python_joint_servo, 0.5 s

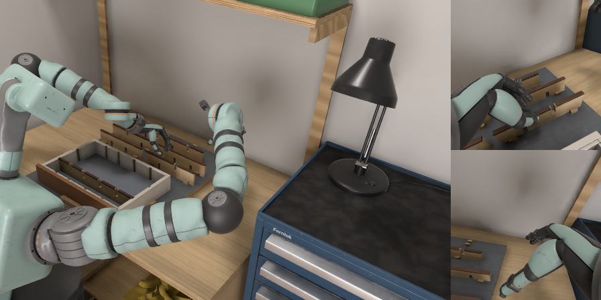R joints 111 82 -68 95 -109 68 -128, 670 -228 213, 13 53 -84, 96 -26 -1, 81, tips 13 -10 103, 18 89 104, 3 90 105. L joints 137 49 -108 102 -122 45 -77, 622 -33 111, 4 -51 -86, -100 -7 0, 22, tips 12 -22 104, 18 -57 105, 4 -57 105. Torso joints 89. Base. Camera -238 -817 839, 72 46 -52, 58 -81 8
right.servo_j([1.939, 1.439, -1.187, 1.658, -1.909, 1.190, -2.241])
right.gripper.move(0.081)
right.move_thumb(0.013, -0.010, 0.103)
right.move_index(0.018, 0.089, 0.104)
right.move_middle(0.003, 0.090, 0.105)
left.servo_j([2.389, 0.863, -1.883, 1.784, -2.134, 0.785, -1.340])
left.gripper.move(0.022)
left.move_thumb(0.012, -0.022, 0.104)
left.move_index(0.018, -0.057, 0.105)
left.move_middle(0.004, -0.057, 0.105)
torso.move(0.089)
base.move(0.000, 0.000, 0.000)

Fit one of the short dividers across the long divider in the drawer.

left.servo_j([2.361, 0.851, -1.880, 1.747, -2.115, 0.741, -1.382])
left.gripper.move(0.023)
left.move_index(0.017, -0.057, 0.105)
